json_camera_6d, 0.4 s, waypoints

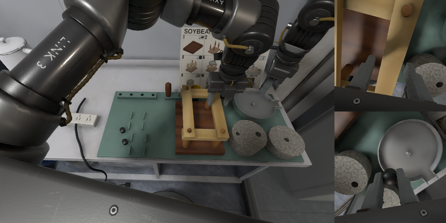R 361 -90 570, -1 57 82, 53 -69 49, 22. L 183 -35 554, 0 57 82, 100 2 -1, 48. Base. Head 12 55. Camera 1379, 0 -57 -82
{"right": {"position": [0.361, -0.090, 0.570], "rotation": [-0.849, -0.436, 0.298, 0.528, -0.695, 0.489], "gripper": 0.022}, "left": {"position": [0.183, -0.035, 0.554], "rotation": [0.019, -0.821, 0.571, 1.000, 0.016, -0.010], "gripper": 0.048}, "base": [0.000, 0.000, 0.000], "head": [0.211, 0.960]}

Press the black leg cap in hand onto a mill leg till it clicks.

{"right": {"position": [0.225, -0.113, 0.573], "rotation": [-0.850, -0.435, 0.299, 0.527, -0.695, 0.489], "gripper": 0.000}, "left": {"position": [0.046, -0.033, 0.544], "rotation": [0.018, -0.820, 0.572, 1.000, 0.015, -0.009], "gripper": 0.048}, "base": [0.000, 0.000, 0.000], "head": [0.210, 0.960]}
